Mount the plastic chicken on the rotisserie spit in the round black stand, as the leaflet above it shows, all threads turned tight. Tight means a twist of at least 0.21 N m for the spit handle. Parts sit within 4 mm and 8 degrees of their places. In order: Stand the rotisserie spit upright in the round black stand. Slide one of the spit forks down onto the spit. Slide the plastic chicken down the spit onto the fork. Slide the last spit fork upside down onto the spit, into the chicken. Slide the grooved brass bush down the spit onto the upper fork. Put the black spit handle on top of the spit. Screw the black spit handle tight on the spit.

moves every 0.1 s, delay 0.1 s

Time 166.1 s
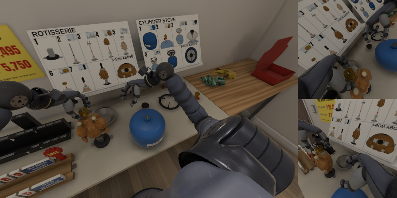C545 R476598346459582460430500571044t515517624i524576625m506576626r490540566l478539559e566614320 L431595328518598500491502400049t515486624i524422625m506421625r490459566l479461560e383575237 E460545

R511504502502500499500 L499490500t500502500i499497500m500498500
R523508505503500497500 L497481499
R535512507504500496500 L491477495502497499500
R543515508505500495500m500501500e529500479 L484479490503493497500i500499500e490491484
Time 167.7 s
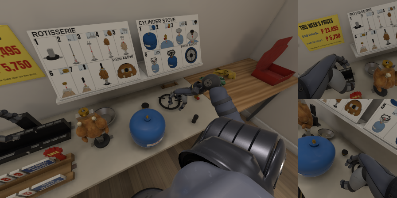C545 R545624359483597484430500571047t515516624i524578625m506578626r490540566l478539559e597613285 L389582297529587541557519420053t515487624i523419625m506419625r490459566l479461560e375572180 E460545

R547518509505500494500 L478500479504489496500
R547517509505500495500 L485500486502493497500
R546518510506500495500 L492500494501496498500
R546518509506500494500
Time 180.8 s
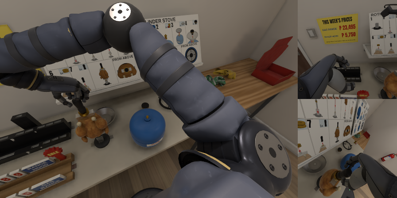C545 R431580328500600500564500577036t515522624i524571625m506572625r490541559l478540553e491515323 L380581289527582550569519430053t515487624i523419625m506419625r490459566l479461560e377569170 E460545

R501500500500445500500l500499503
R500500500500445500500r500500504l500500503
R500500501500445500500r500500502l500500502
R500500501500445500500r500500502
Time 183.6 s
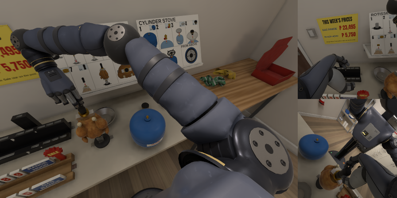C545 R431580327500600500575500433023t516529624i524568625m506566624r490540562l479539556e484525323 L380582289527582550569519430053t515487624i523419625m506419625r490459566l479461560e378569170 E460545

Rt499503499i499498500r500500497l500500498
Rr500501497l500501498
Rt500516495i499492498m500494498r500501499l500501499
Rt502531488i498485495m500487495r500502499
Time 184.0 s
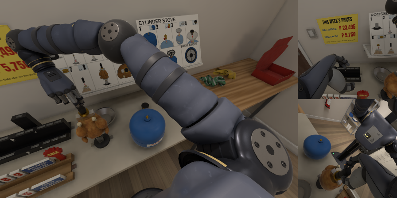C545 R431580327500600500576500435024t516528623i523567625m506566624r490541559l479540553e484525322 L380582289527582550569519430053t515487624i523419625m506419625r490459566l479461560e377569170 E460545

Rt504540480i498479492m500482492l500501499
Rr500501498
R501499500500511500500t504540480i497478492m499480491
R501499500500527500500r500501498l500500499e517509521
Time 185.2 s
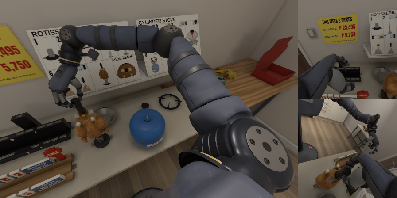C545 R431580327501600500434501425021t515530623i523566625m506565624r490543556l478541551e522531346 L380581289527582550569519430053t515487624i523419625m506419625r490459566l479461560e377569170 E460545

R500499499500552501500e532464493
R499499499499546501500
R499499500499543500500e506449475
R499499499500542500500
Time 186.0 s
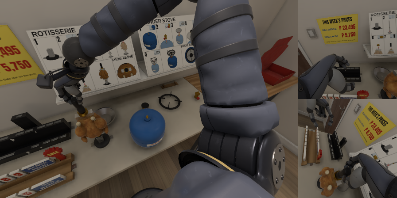C545 R431580327500600499410500543021t515530623i523566625m506565624r490543556l478541551e522490318 L380581289527582550569519430053t515487624i523419625m506419625r490459566l479461560e377569170 E460545

R500499501500546499500e468481455
R500500501501552499500e470499480
R500500501501555500500e471513501
R500499501500556500500e469523513
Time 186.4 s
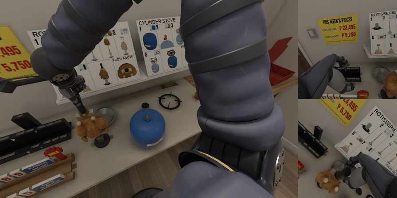C545 R431580328500600500462500593021t515530623i523566625m506565624r490543556l478541551e509488308 L380582289527582550569520430053t515487624i523419625m506419625r490459566l479461560e377569170 E460545

R500499501500556500500e467531519
R500499500500556500500e466539522
R500499499500556500500e467546523
R501499499499556499500e469551523
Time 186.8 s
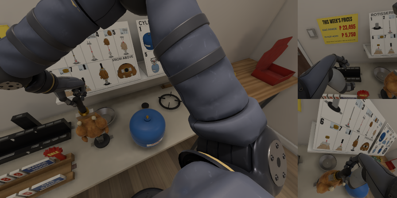C545 R431580328499600501542499591021t514530623i523566625m506565624r490543556l478541551e495503316 L380582289527582550569519430053t515487624i523419625m506419625r490459566l479461560e377569170 E460545

R501499499499556499500e472554521
R502499500499556499500
R502500499499548500500e482519494
R502499498500536500500t507540479m500481492e488502487
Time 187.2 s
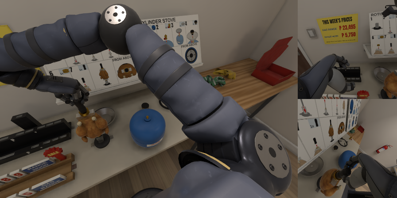C545 R431580328500600501594500534021t514530623i523566625m506565624r490543556l478541551e485519319 L380582289527582550569519430053t515487624i523419625m506419625r490459566l479461560e377569170 E460545

R501499498500528499500e490496483
R501499500499519500500e492492484
hold
R501499500500502500500
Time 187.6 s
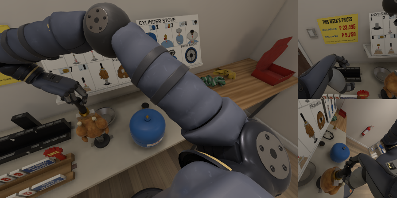C545 R431580328500600500600500506021t516530623i524566625m507565625r490543556l478541551e482517314 L380582289527582550569519430053t515487624i523419625m506419625r490459566l479461560e377569170 E460545

hold
Rt505539481
Rt502520493i499489497m499491497
Rt500499500i500501500m500500501
Rt500498500i500502500m500502500
hold
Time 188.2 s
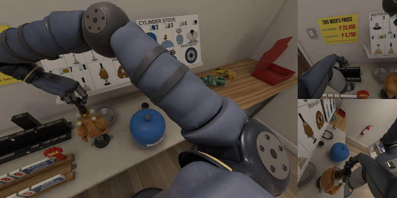C545 R431580327500600500600500506024t516528624i524567625m507566625r490543556l478541551e481517314 L380582289527582550569519430053t515487624i523419625m506419625r490459566l479461560e377569170 E460545

hold
Rt500499500i500502500m500502500
R500500500500490500500t500493500i500506500m500506500r500499502l500499501e504500504
R501500501500474500500t500492500m500506500r500498506l501498505e509501513
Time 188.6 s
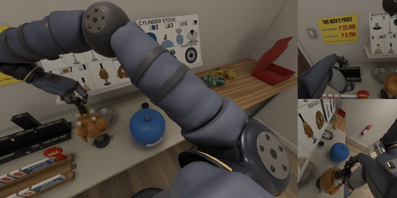C545 R431580327500600500599499511030t516525624i524571625m507570625r490543557l478541551e482517315 L380582289527582550569519430053t515487624i523419625m506419625r490459566l479461560e377569170 E460545

R501501501499460500500t500495500i500502500m499503500r500499505e516504522
R500500501500451501500i500499500r500499503
R499499501500447501500t499501500r500500502l500500502
R500498500500445500500l500500502
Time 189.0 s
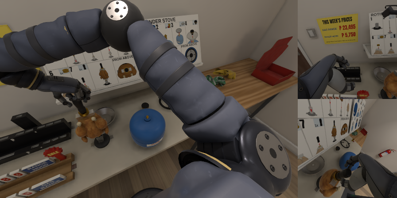C545 R431580328500600500570500572038t515520624i524573625m506573625r490541562l479539556e490515322 L380582289527582550569519430053t515487624i523419625m506419625r490459566l479461560e377569170 E460545

R500500499500445500500r500500502
R500500500500445500500r500500502l500500502
R500500501500445500500
R500500501500446500500r500500502
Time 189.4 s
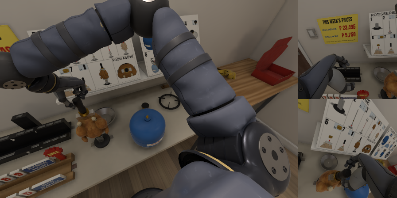C545 R431580328500600500494500600037t515521624i524572625m506573625r490541564l478539559e506512331 L380582289527582550569519430053t515487624i523419625m506419625r490459566l479461560e377569170 E460545

R500500500500446501500l501500501
R500500500500445501500r500499501e546515526
R500500500500447500500
R501501500499450500500
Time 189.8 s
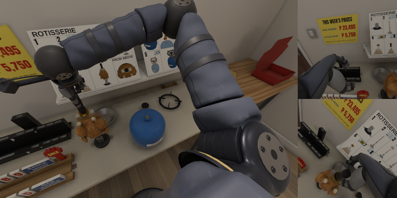C545 R431580328500600501424500565037t515521624i524572625m506573625r490540566l479539560e524518342 L379582289527582550569520430053t515487624i523419625m506419625r490459566l479461560e377569170 E460545

R500501500499453500500e528523515
R499501501499455500500
R499500501499457500500
R500500501500458500500e502523508
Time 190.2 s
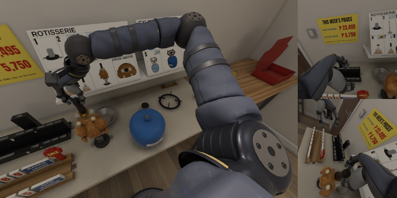C545 R431579328500600500400500502037t515521624i524572625m506573625r490540566l479539560e532528348 L380581289527582550569520430053t515487624i523419625m506419625r490459566l479461560e377569170 E460545

R500500500500459500500
R500500500500458500500
R500501499500454500500e477525502
R500501499500449500500
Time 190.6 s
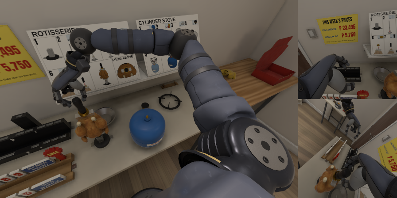C545 R431579327500600500418500442037t515521624i524572625m506573625r490540566l479539560e527539350 L379581289527582550569520430053t515487624i523419625m506419625r490459566l479461560e377569170 E460545

R500501499500446500500
R500501499500445500500e451509486
R500500499500445500500
R500499500500446500500t500502500i500498500m500497500
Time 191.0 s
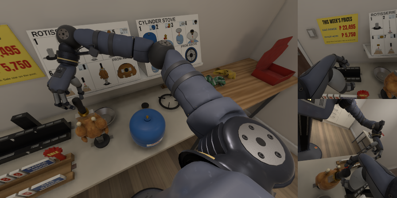C545 R431579327500600499485499401037t515521624i524572625m506573625r490540566l479539560e507544344 L380581289527582550569519430053t515487624i523419625m506419625r490459566l479461560e377569170 E460545

R501500500501454500500t501503500i500499500m500498500e457498477
R501500500501465500500t502517497i499492499m500492498r500500498l500500498
R501500500501470499500t500501500i499500500m501500500r499500500l499500500e476486480
R501501499501471499500t501513497i499493499m500493498r500500499l500500499e479470477
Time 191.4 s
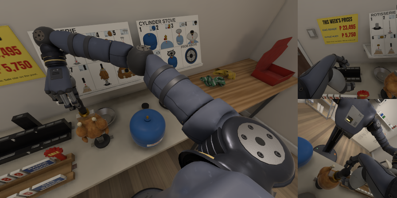C545 R431580327500600499542499409025t516528623i523568625m506567624r490540565l479539559e492542336 L380582289527582550569519430053t515487624i523419625m506419625r490459566l479461560e377569170 E460545

R500500499501471500500t501516495i499492498m500493498r500500497l501500497e481458472
R500499499501472500500t501511497i500495499m499495499l501501497e481458467
R501498500501477500500t500510498i500495499m500495499r500500497e484468470
R501498501500487500500t499507499i500496500m500497500r500500497l500500498
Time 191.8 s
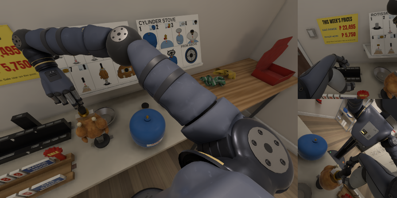C545 R431580327501600500573500432023t517529623i523567625m506566624r490540562l479540556e485526324 L380582289527582550569519430053t515487624i523419625m506419625r490459566l479461560e377569170 E460545

Rt498504500i500497500m500498500l500500498
Rt498502500i500499500m500499500r500500497l500501498
Rt499511497i499495498m500495498r500501498l500501498
Rt502526490i498488496m500489495
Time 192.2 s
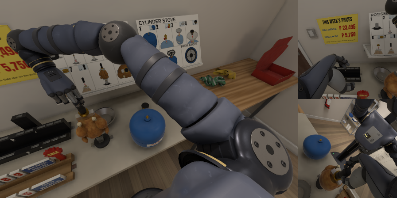C545 R431580327500600499576499435024t516528624i523567625m506567625r490540559l479541553e484526322 L380581289527582550569519430053t515487624i523419625m506419625r490459566l479461560e377569170 E460545

R500500499t504539481i498480493m499481491r499502499
Rt504539480i498480493l500501499
R501499500500506500500t504540480i497478492m499479491r500501499
R501499499501520500500i496478492r500501498l500501499e512505515
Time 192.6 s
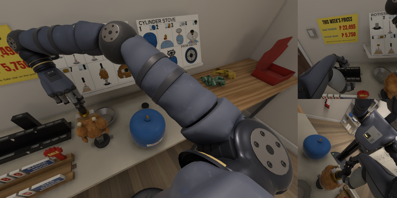C545 R431580327501600500574499432021t515531623i524566625m505566624r490542558l478541552e484526323 L380582289527582550569519430053t515487624i523419625m506419625r490459566l479461560e377569170 E460545

R500499499501535500500l500500499e524511527
R500500500500547501500e536516538
R500500500500553501500e546517540
R501500500500555500500e552516537
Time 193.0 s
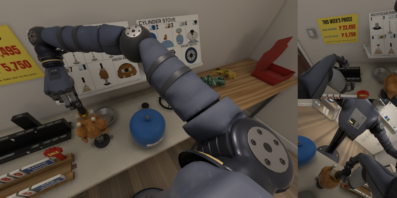C545 R431580327500600501519500402021t515530624i522566625m505565624r490543556l478542551e498532337 L380582289527582550569519430053t515487624i523419625m506419625r490459566l479461560e377569170 E460545

R500499500500556500500
R499499500500556500500
R500499500500556501500e551480511
R500499500500556501500
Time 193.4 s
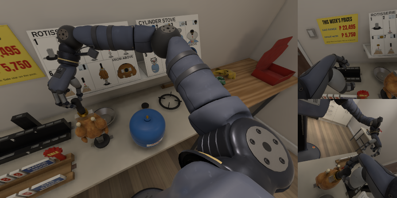C545 R431580327501600500440501420021t515530624i522566625m505565625r490543556l478542551e520530346 L380582289527582550569519430053t515487624i523419625m506419625r490459566l479461560e377569170 E460545

R500499500500554501500e535464494
R499499500500549501500e522455484
R499499500500546500500
R499500499500544500500e494437457
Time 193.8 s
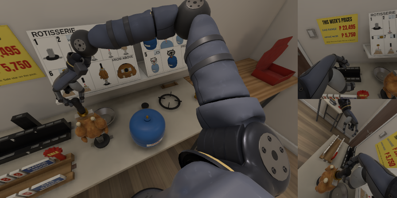C545 R431580328500600500402500481021t515530624i522566625m505565625r490543556l478542551e530511339 L379581289527582550569519430053t515487624i523419625m506419625r490459566l479461560e377569170 E460545

R499500499500543500500e479431438
R500499500500541500500
R500499501500537500500e472461442
R500499501500534500500e479481463
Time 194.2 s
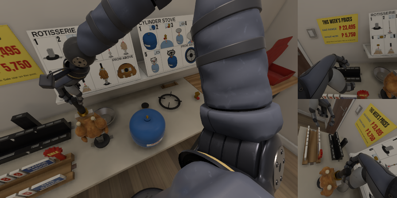C545 R431580328500600500408500539021t515530624i522566625m505565625r490543556l478542551e520488314 L380581289527582550569520430053t515487624i523419625m506419625r490459566l479461560e377569171 E460545

R500499502500532500500e481490473
R500500501500538500500e479496479
R499500500500547500500e477504491
R499500499500554500500e473514504
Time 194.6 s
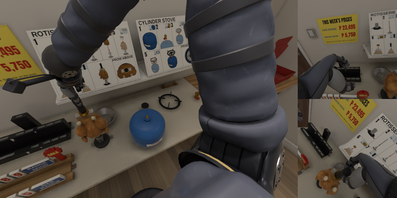C545 R431580328500600500444500583021t515530624i522566625m505565625r490543556l478542551e511486306 L379581289527582550569520430053t515487624i523419625m506419625r490459566l479461560e377569170 E460545

R499500499500556500500e470523513
R500499500500556500500e468531519
R501499500499556500500e467538523
R501499499499556500500e467544525
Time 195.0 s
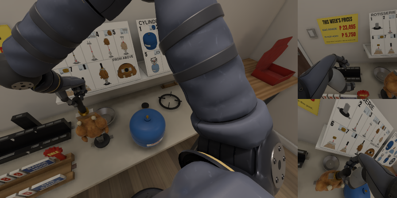C545 R431580328499600501523500597021t515530624i522566625m505565625r490543556l478542551e498498312 L380581289527582550569519430053t515487624i523419625m506419625r490459566l479461560e377569170 E460545

R501499499499556500500e469550524
R501499499499555500500e473553522
R502499499499555499500
R502500500499548499500e481523497
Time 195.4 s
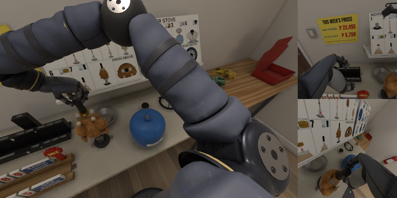C545 R431580327500600501587500550021t514530624i522566625m505565625r490543556l478542551e487518320 L380582289527582550569519430053t515487624i523419625m506419625r490459566l479461560e377569170 E460545

R501500499499536500500e487507490
R502500499500528500500e490496485
R501499499500520500500e492492484
hold
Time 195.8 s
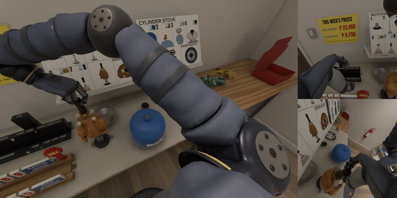C545 R431580327501600500600499507021t514530624i522566625m505565625r490543556l478542551e482518315 L380582289527582550569520430053t515487624i523419625m506419625r490459566l479461560e377569170 E460545

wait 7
Rt504530487i499485495m500485493
Rt501509498i500495499m500495499
Rt500499500i500501500m500501500
Rt500498500i499502500m500502500
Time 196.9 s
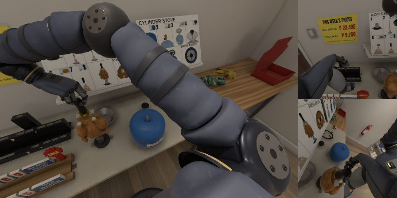C545 R431580327500600500600500506023t515529624i523566625m505565625r490543556l478542551e481518314 L380582289527582550569519430053t515487624i523419625m506419625r490459566l479461560e377569170 E460545

R500499500
hold
R500499499500496500500t500493500i500506500m500506500r500499501l500499501
R501500500500483500500t500492500i501507500m501507500r500497503l501499504e506500507
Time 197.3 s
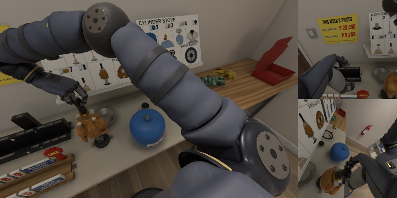C545 R431580327500600500600500507027t515526624i522569625m505568625r490543556l478542551e482517314 L380582289527582550569519430053t515487624i523419625m506419625r490459566l479461560e377569170 E460545

R501500500500467500500t500494500i501505500m501505500r500498506l500499503e512503518
R500500501500455500500t500499500i501500500m501501500l501498503e518503523
R500499501500448501500m500499500r500500503l501499504
R500499501500446501500r500500502l501499504e527482513
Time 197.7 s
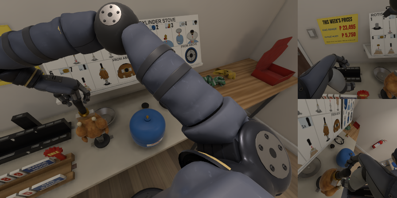C545 R431580328500600500583500556039t515520624i523574625m506573625r490540562l478539555e489517322 L380582289527582550569519430053t515487624i523419625m506419625r490459566l479461560e377569170 E460545

R500499500500445500500r500500502l500500504
R500500500500445500500r500500502l500500502
R500500501500445500500r500500502
R500500501500446500500r500500502
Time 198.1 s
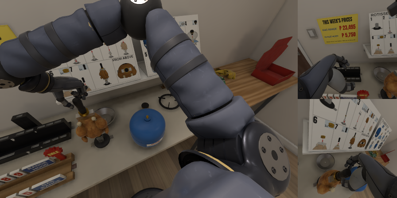C545 R431580328500600500515500599037t515521624i524573625m506573625r490540564l479539559e503512330 L380581289527582550569520430053t515487624i523419625m506419625r490459566l479461560e377569170 E460545

R500500500500446500500
R500500499500445500500e545513527
R500500500500446500500
R500500500499448500500e539520521
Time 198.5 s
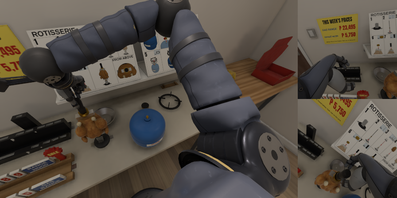C545 R431580328500600500438500578037t515521624i524573625m506573625r490540566l479539559e522517341 L380581289527582550569520430053t515487624i523419625m506419625r490459566l479461560e377569170 E460545

R500501501499451500500
R500500501499454501500
R500501501499457501500
R500501500499458500500e506524509
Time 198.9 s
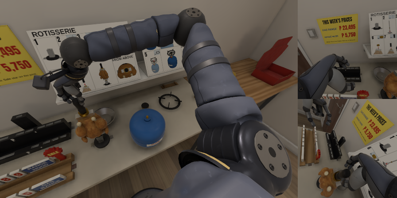C545 R431580327500600500402500518037t515521624i524573625m506573625r490540566l479539559e532527347 L380582289527582550569520430053t515487624i523419625m506419625r490459566l479461560e377569170 E460545

R499501500500458500500e497521506
R499500500500459500500
R500500499500456500500
R500501500500451500500
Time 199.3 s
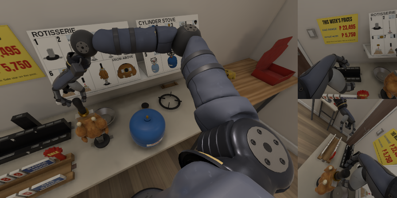C545 R431579327500600500409500458037t515521624i524573625m506573625r490540566l479539559e528538350 L380582289527582550569520430053t515487624i523419625m506419625r490459566l479461560e377569170 E460545

R500501500500448500500e463519495
R500501499500446500500
R500500498500445500500e449507483
R500500499500444500500
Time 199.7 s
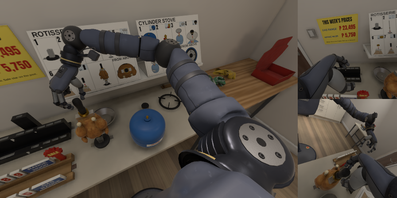C545 R431580327500600499465499406037t515521624i524573625m506573625r490540566l479539559e510545346 L380582289527582550569520430053t515487624i523419625m506419625r490459566l479461560e377569170 E460545

R500500500501449500500t500504500i500496500m500496500e452496474
R501500500501460500500
R501499500501468500500t500502500i500499500m500499500e474492481
R501500500501471500500t501514497i499494499m500494498r500500498l500500499e478480481
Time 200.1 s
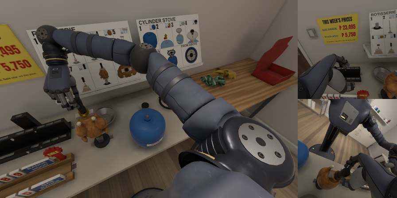C545 R431579327500600499532499405031t515524624i524570625m506569625r490540566l479539559e494542337 L380581289527582550569519430053t515487624i523419625m506419625r490459566l479461560e378569170 E460545

R501500499501472500500t501503500i500499500m500498500r500501500l501500500e481464477
R501500499501472500500t501512497i499494499m500494498r500500498l500500498e481456470
R500499500501472500500r500500497l501500497e480461465
R500499501500481500500t499509498i500495499m500496499r500500497e487477474
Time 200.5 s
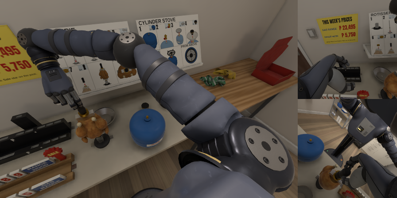C545 R431580327500600500568500427024t516528623i523568625m506566624r490540564l479539558e485527324 L380582289527582550569519430053t515487624i523419625m506419625r490459566l479461560e377569170 E460545

R501499501t499505499i500497499m500498500r500500497l501501497
R502499501500499500500t498503500i500498500m500499501r500500497
Rt498505499i500497500m500499500l500500498
Rt500518495i499491498m500492497r500501498l500501498
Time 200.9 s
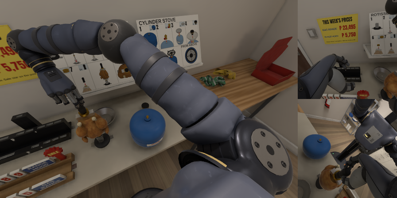C545 R431580327500600500576500435025t516528624i523568625m506566625r490540560l479540555e484525322 L380582289527582550569519430053t515487624i523419625m506419625r490459566l479461560e377569170 E460545

Rt503532486i498483494m500485493
Rt504540480i497479492m499481491r500501498
R500500500500501500500l500501498
R500499500500512500500t504539480i497477492m499480491r499501498e507505509
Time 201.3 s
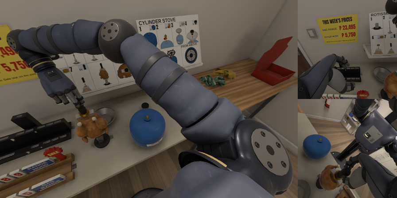C545 R431580327500600500576500435021t515530623i523567625m505565624r490541558l479541553e484525322 L380582289527582550569519430053t515487624i523419625m506419625r490459566l479461560e377569170 E460545

R500499499500528500500t505539480e517511523
R500500499500542500500e530515534
R501500500500550500500r500501499e541518540
R501500500500553500500e548518539
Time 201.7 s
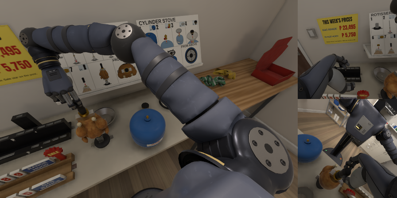C545 R431580327500600500538500408020t514530623i524566625m504564624r490542557l478542551e496531335 L380582289527582550569519430053t515487624i523419625m506419625r490459566l479461560e377569170 E460545

R500500500500555500500
R500499500500555500500
R500499500500555501500
R499500500500555501500e548480508
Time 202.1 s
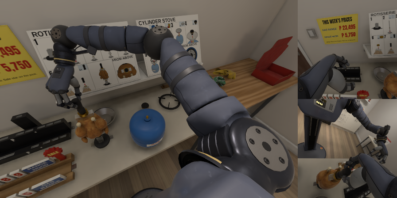C545 R431580327501600500460501408020t514530623i524566625m504564624r490542556l478542551e517531345 L380582289527582550569519430053t515487624i523419625m506419625r490459566l479461560e377569170 E460545

R500500500500555501500
R500499500500551500500e529461490
R499500499499546500500
R498500499500544500500e503443468
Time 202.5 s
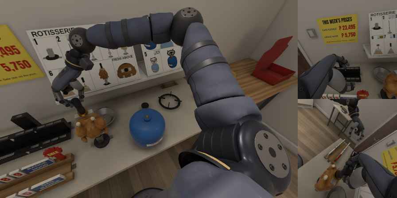C545 R431580328501600500407501463020t514530623i524566625m504564624r490542556l478542551e530515342 L379581289527582550569520430053t515487624i523419625m506419625r490459566l479461560e377569170 E460545

R498500499500544500500
R499500499500544500500e474431431
R499500500500539500500e470445430
R499500501501534500500e475469449
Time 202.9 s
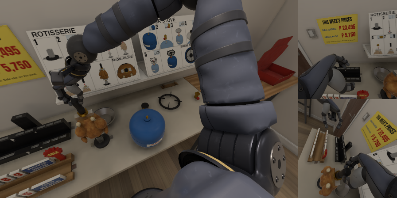C545 R431580327500600499403500525020t514530623i524566625m504564624r490542556l478542551e522489317 L379582289527582550569519430053t515487624i523419625m506419625r490459566l479461560e377569170 E460545

R499500502501531500500e481484467
R500500502500533500500e480490472
R500500501500542500500e477497479
R499500500500550500500e475507492
